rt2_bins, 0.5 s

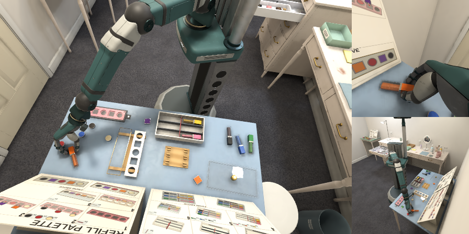R 700 453 820, 2 51 -86, 100 -3 0, 26, tips 15 26 125, 21 67 126, 4 69 126. Base. Camera 384 768 1599, -18 -44 -88, -97 21 9

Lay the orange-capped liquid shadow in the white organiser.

0 128 128 128 128 128 128 247 128 131 128 128 120 128 128 125 127 128 128 128
